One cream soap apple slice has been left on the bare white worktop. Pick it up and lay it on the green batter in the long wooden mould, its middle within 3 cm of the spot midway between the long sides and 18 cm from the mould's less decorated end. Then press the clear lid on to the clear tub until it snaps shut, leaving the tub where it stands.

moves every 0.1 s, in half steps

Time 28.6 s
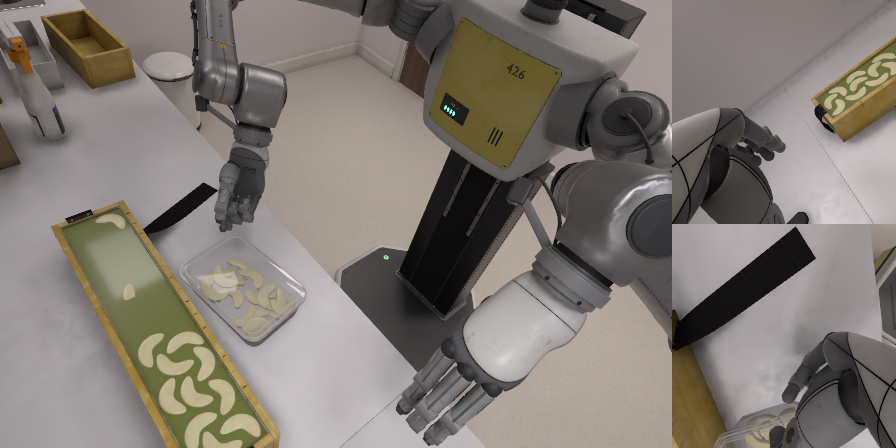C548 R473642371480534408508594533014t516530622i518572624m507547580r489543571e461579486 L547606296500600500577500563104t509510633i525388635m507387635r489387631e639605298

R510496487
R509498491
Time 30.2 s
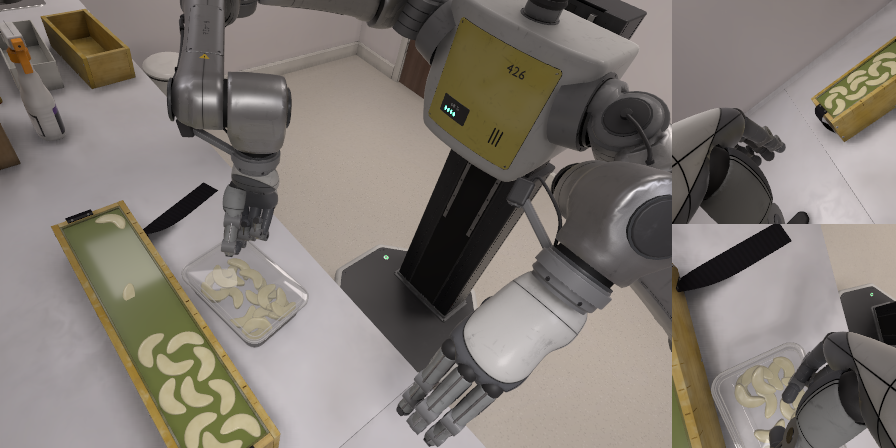C548 R482634348486573433516569571014t516530622i518572624m507547580r489543571e470570444 L547606295500600500577500563104t509510633i525388635m507387635r489387631e639605298

R523518453527500496500
R511522477517500496500
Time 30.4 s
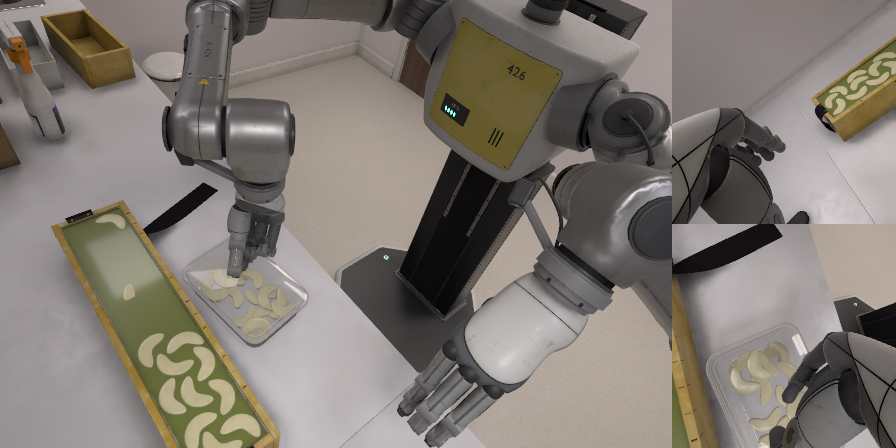C548 R484636343487580441517560578014t516530622i518572624m507547580r489543571e475571433 L547606295500600500577500563104t509510633i525388635m507387635r489387631e639605298

R505522493
R502514500500500500500
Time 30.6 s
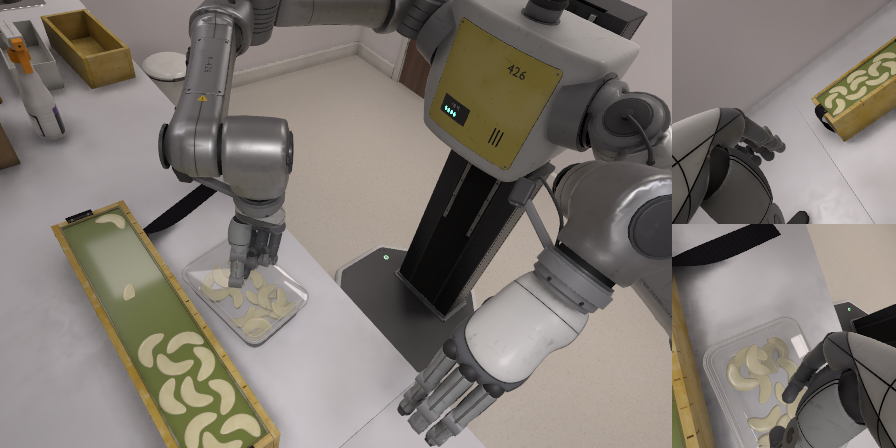C548 R485638342488582444518557580014t516530622i518572624m507547580r489543571e477573430 L547606295500600500577500563104t509510633i525388635m507387635r489387631e639605298

hold
hold
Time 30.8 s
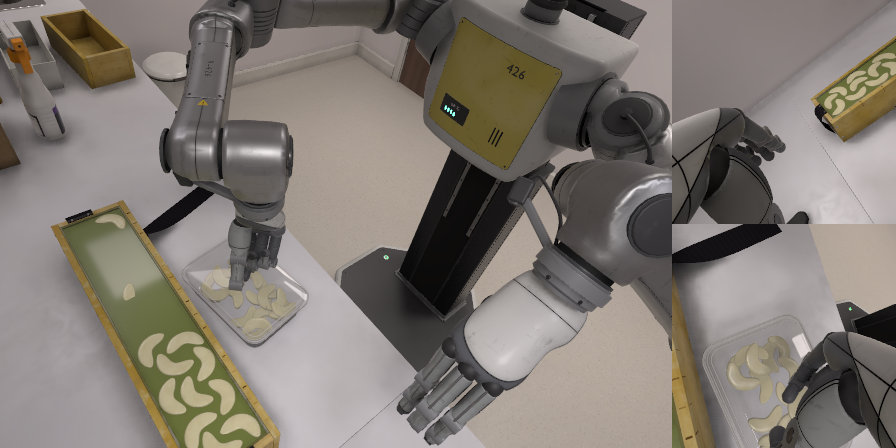C548 R485639342488582444518557580014t516530622i518572624m507547580r489543571e477573430 L547606296500600500577500563104t509510633i525388635m507387635r489387631e639605298

hold
R499502504
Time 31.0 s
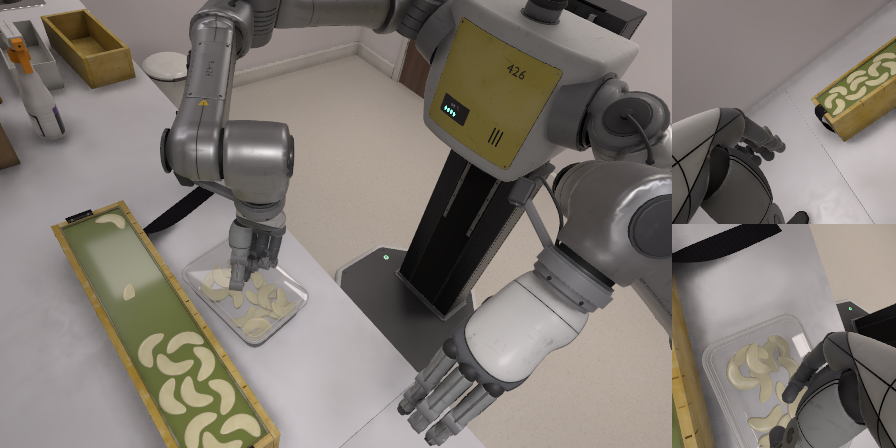C548 R485639341488582444518557580014t516530622i518572624m507547580r489543571e477573430 L547606295500600500577500563104t509510633i525388635m507387635r489387631e640605298

R499512504
R499518504
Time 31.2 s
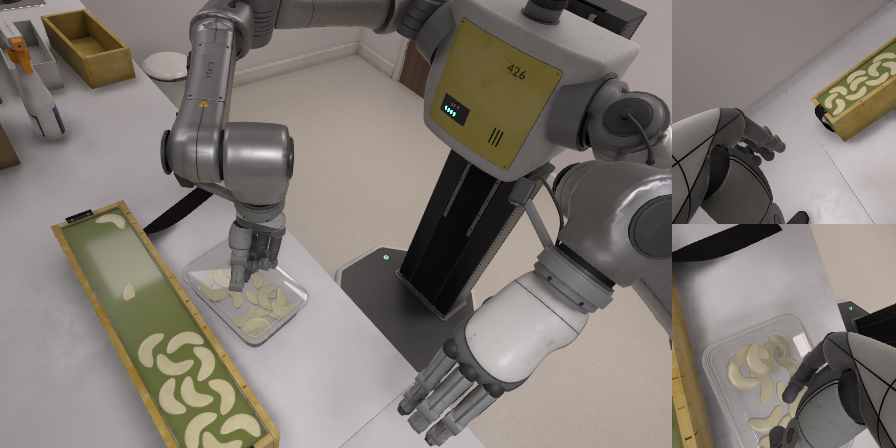C548 R485640342488582444518558580013t516530622i518571624m507547580r489543571e477574430 L547606295500600500577500563104t509510633i525388635m507387635r489387631e639605298

R502516502
R500520500
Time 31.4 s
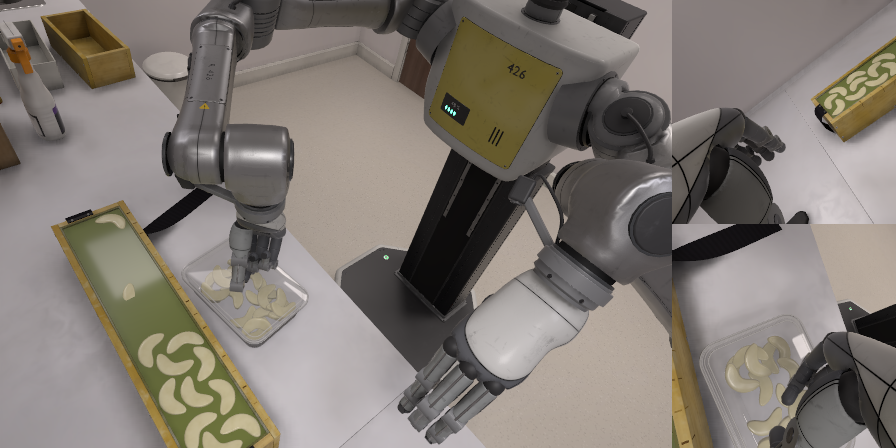C548 R485641342488582444518557580012t516530622i518568622m507547580r489543571e477574430 L547606296500600500577500563104t509510633i525388635m507387635r489387631e639605298

R498520500i499504502
R498520498i499506502
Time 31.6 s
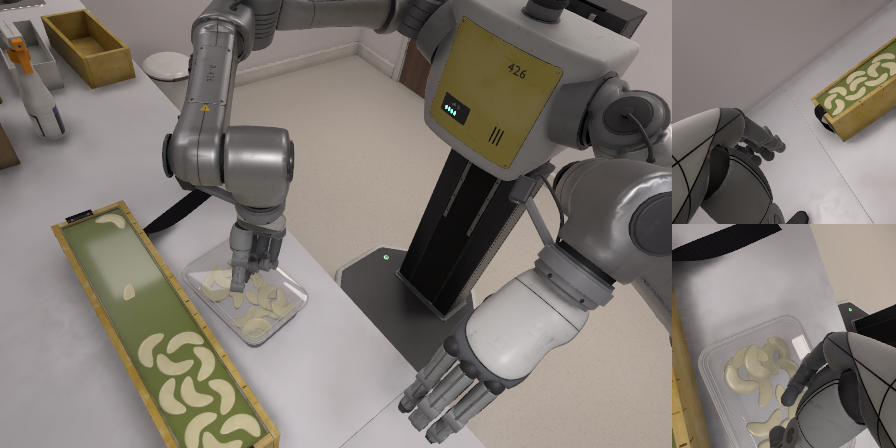C548 R485641342488582445518557580011t516530622i519567622m507547580r489543571e477574430 L547606296500600500577500563104t509510633i525388635m507387635r489387631e639605298

R498520498i498508503
R498522498i498509503
